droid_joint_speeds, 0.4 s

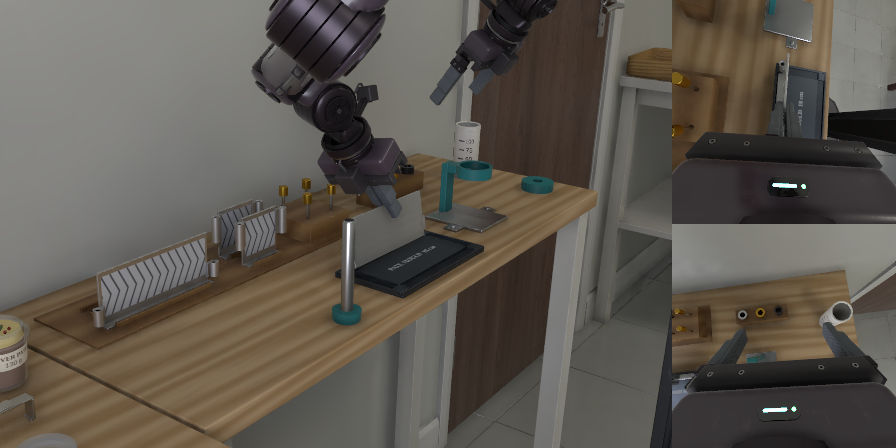R joints -15 68 -20 120 -24 -43 -93, 442 -310 188, 57 -3 -82, -5 -100 0, 110. L joints 32 25 -64 76 -59 -11 -152, 378 -19 72, -15 -57 -81, -98 -1 19, 3. Torso joints 916. Base. Camera -309 1037 503, 56 -75 -34, -80 -60 2

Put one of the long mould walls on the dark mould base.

[0.00, 0.00, 0.00, 0.00, 0.00, 0.00, 0.00, 0.00, -0.01, 0.00, 0.00, -0.01, 0.03, 0.03, -0.04, 1.00, 0.000, 0.000, 0.000, 0.000]
